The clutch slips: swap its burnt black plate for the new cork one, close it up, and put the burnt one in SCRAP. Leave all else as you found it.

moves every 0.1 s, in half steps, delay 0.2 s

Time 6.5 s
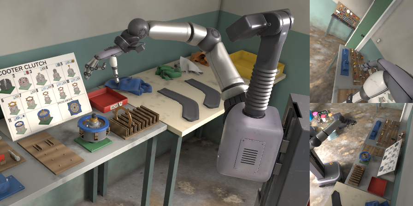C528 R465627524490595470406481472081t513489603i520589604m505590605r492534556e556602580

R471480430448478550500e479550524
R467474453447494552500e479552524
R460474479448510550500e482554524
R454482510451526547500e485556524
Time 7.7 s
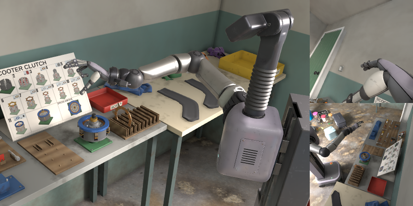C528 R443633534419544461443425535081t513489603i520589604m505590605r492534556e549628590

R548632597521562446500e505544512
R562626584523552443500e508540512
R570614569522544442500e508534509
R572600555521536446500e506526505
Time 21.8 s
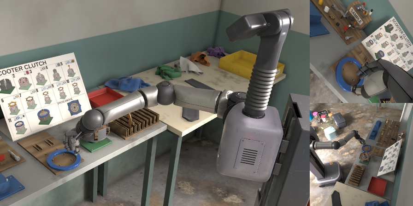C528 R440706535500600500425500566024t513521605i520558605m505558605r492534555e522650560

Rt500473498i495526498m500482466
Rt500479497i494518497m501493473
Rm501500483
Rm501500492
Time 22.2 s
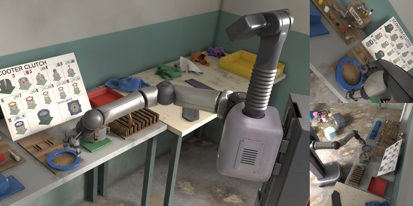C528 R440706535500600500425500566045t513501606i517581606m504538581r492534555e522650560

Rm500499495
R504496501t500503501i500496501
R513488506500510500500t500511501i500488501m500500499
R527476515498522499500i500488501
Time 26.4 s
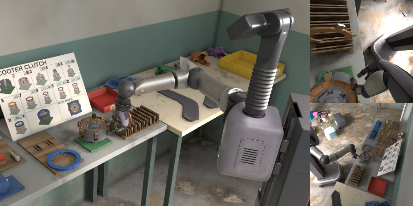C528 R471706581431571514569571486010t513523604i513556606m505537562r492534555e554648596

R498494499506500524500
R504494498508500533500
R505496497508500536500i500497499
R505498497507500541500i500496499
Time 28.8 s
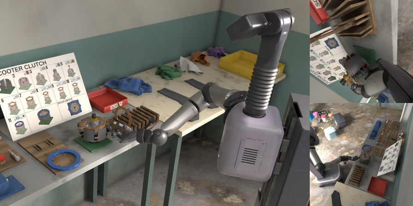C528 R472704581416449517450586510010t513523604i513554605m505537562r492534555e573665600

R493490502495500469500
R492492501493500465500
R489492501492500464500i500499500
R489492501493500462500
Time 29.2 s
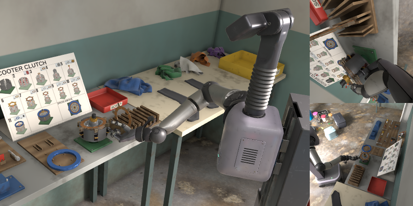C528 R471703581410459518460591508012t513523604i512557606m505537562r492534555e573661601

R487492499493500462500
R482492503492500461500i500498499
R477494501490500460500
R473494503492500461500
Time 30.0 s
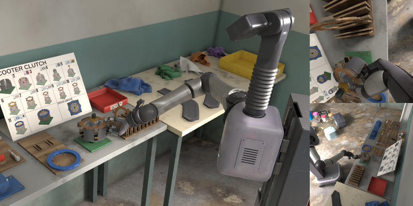C528 R464703582402505520504600499011t513523604i512556605m505537562r492534555e567653601

hold
R497500500500502506500
R500500500502502510500i501499500m500499502
R503500500502500513500
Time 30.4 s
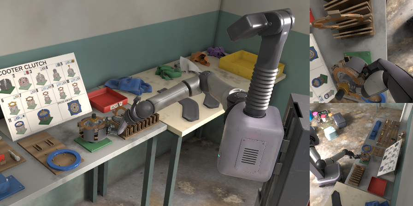C528 R464703582402509520509600499011t513523604i512556605m505537561r492534555e566652601

R504500498502500513500
R504500498502500510500m499500501
hold
Rm500501500
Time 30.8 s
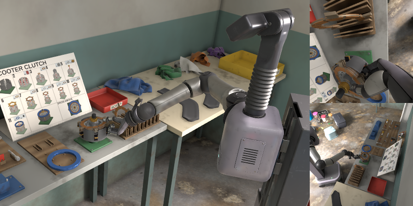C528 R464703582402502520502600499011t513523604i513556606m505536563r492534555e568653601

Ri500498499
hold
Ri499499499
Ri499499500
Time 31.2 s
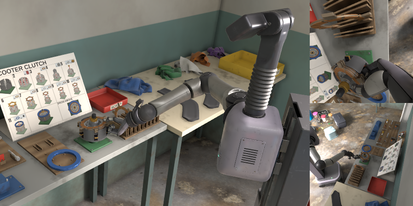C528 R464703582402500520500600500010t513523604i513555605m505537563r492534555e568654601

R500502500i499500500
hold
R500502500
hold
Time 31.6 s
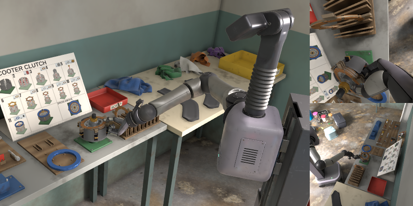C528 R464703582402500520500600500010t513523604i513555605m505537563r492534555e568654601

Ri500501500m500500499
hold
Ri500502500
R500500500t500504500i500501500
R500500500500500497500m500500501
Rt500504500
Rt500504500
Rt500504500
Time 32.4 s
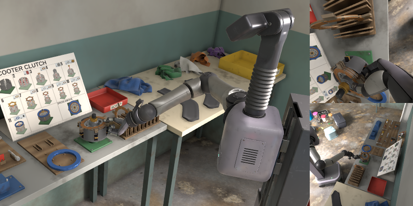C528 R464703582402501520501600500007t513526604i513554605m505537562r492534555e568654601

hold
Rt500504500
Rt500503499i500497499m500500499
Rt501511496i502488496m500500498r500500498
Rt502519492i504479492m500500497
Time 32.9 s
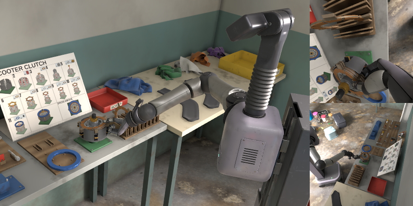C528 R464703582402502520502600500003t513530605i513554605m505537563r492534555e568653601

Rt503525488i505474488m500500497r500500497
Rt503524488m500500497
Rt503525488m500500497r500500498
Rr500500498
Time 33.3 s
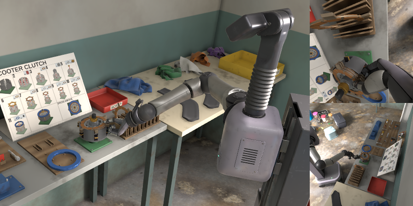C528 R464703582402502520502600500001t513531604i513552605m506537559r492534552e568653601

Rm500500497r500500498
Rr500500498
R501498498500500506500m500500498r500500498
R501498498502500513500m500500498r500500498
R501498498504500520500m500500498r500501498
R501500498504500522500t504525488
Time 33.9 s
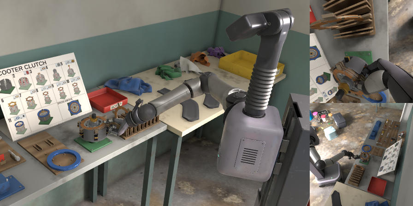C528 R464703583402500520500600500001t512531604i513552605m506537555r492534549e569654601

R501500498504500522500i505476489m500501498r500501499
R501500498506500521500m500501499r500501499
R501500498505500518500
R501496498502500513500
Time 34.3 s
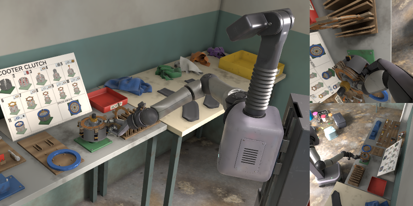C528 R465703583403490520490600502001t513531604i513552605m506537553r492535548e570655601

R501492498i505475488
R500484497
R500482497
hold
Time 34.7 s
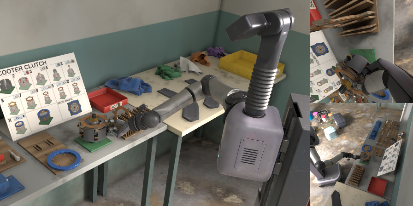C528 R465702583403484520484599503002t513531604i513553605m506538553r492536547e570657601

hold
hold
hold
R501496498
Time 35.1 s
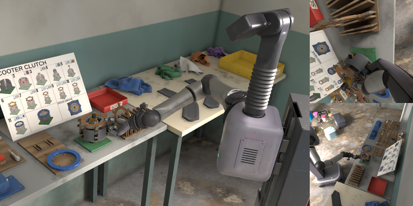C528 R465700582404483520483598503002t513531604i513553605m506538553r492536547e571656602

hold
hold
hold
hold
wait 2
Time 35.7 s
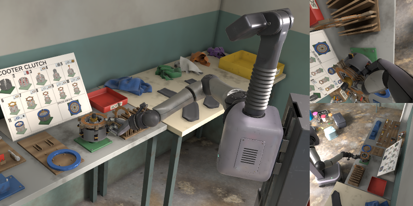C528 R465700583404482520483598503002t513531604i513552605m506538553r492536547e571656602

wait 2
R500490497
R501482496502500504500
R503464497
R502450494503502505500
R497436482
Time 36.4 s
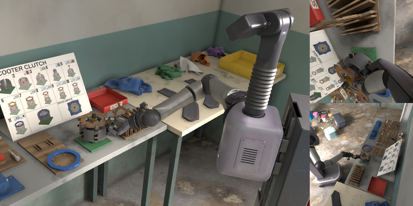C528 R465699582404482520482598504002t513531604i513552605m506538553r492536547e571655602

R489436464502504504500e484494497
R476454434500506503500e454510486
R465476406499510502500
R460498388500512500500
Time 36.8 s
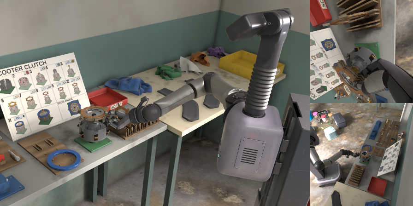C528 R465690580404480521480598505002t513531604i513552605m506538553r492536547e571654602

R458510384502514501500
R460530385502514501500
R462548392500514503500
R465562397500514503500t502525488
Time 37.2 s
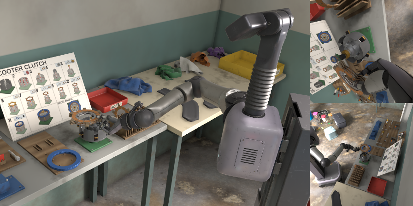C528 R458688563406480528481598506002t514531604i513552605m506538553r492536547e555658595

R467570404502512504500
R473578418502510504500
R480584435502508504500
R487584454502506504500
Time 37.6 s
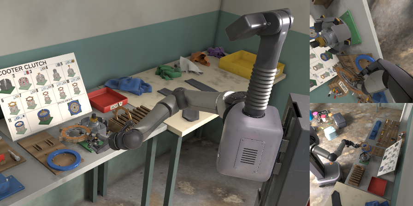C528 R451698545409479536480598508002t513531604i513552605m506538553r492536547e538666580

R492576469e491550447
R496558483e498536466
R499538492
R501524498
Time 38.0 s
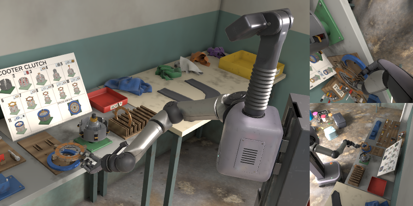C528 R448715535411477539479597510002t513531604i513552605m506538553r492536547e533677566

R503520497
R501514498
R501508498
R501502498
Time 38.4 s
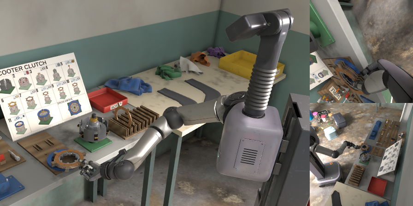C528 R447720535411477539479597510002t513531604i513552605m506538553r492536547e533679565

hold
hold
hold
hold
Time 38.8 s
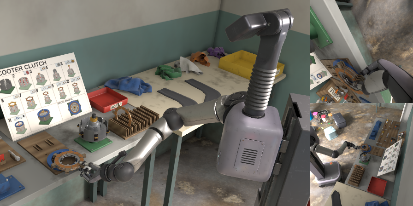C528 R447722534411477539479597510002t513531604i513552605m506538553r492536547e533679564

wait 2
Rt502519492i503481492
R501498498t500507498i501493498
Rt500499500i500501500
Rt500498500i500502500
Rt500497500i500503500
Rt500496500i500503500
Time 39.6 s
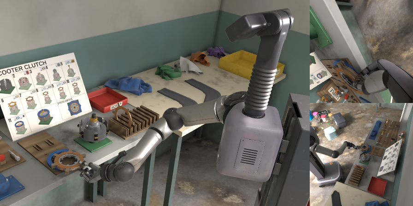C528 R447722534411476539479597510005t513529604i513555605m506538553r492536547e533679564

Rt500493500i500504500m500499504r500499504
Rt500494500i500504500m500498506
Ri500502500m500499507r500499504
Rm500500505r500499505
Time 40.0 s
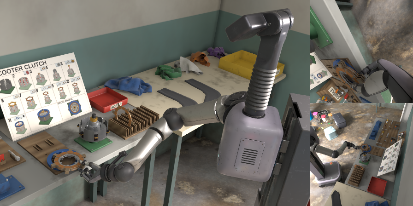C528 R447722534411476539478597510011t513525604i512559605m506537554r492535549e533679564

Rt500499500m500500504
R501502498i500500501
R504502498
R514502493r500500501
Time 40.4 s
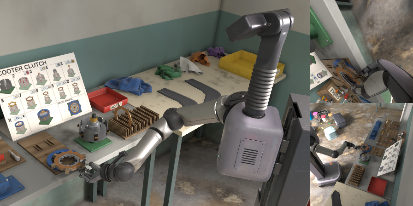C528 R447722534411476539478597510014t513522604i513560605m506536561r492534554e533679564

R526502488
R539500483i500498499
R544496483498500499500
R543488487495500490500
